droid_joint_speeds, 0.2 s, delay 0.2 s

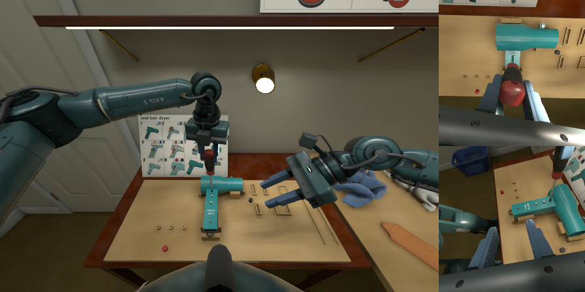R joints 83 75 -85 133 -61 49 -44, 326 -119 979, 1 77 -64, 100 0 0, 42. L joints 98 19 -88 91 -82 94 -119, 454 32 983, 0 0 -100, -21 -98 0, 31. Torso joints 349. Base. Head 0 38. Camera 115 0 1290, 79 0 -61, 0 -100 0

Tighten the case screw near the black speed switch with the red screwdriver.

[0.00, 0.01, 0.00, 0.01, 0.00, 0.00, 0.00, 0.61, 0.04, 0.01, 0.03, 0.00, 0.03, 0.04, -0.03, 1.00, 0.000, 0.000, 0.000, 0.00, 0.00, 0.00]
